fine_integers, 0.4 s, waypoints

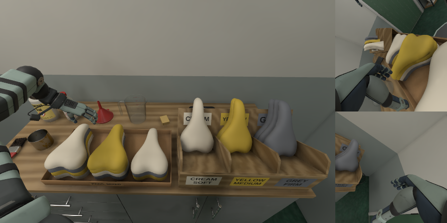R 446 -410 1341, 1 -1 -100, 91 -42 1, 81, tips 13 -10 103, 18 89 104, 3 90 105, -11 90 102. L 422 548 1081, 17 6 -98, -38 93 -1, 71, tips 13 3 104, 18 -81 105, 4 -81 105, -11 -82 102. Base. Head 23 41. Camera 131 35 1548, 69 29 -66, 39 -92 0
44619,-40977,134123,26339,16895,-24,8060,1254,-1035,10329,1775,8898,10427,331,8962,10528,-1054,8989,10218,42222,54774,108125,-5669,29065,382,7111,1276,263,10412,1797,-8109,10496,371,-8107,10499,-1070,-8157,10218,0,0,0,3997,7161

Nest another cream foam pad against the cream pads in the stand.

44635,-40959,134136,26356,16903,-8,8060,1251,-1032,10330,1776,8896,10428,329,8961,10529,-1056,8988,10219,40113,60559,104810,-5889,30076,254,7112,1281,263,10415,1794,-8127,10493,374,-8124,10499,-1067,-8175,10216,0,-5,3,3988,7162
